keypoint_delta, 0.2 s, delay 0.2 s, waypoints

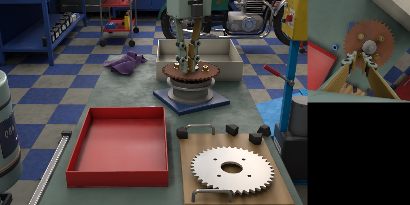R 107 415 1233, 0 100 0, 91 0 41, 16. Camera 561, 0 41 91, 100 1 0

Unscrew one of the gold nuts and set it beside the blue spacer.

R500500500520500489480500512
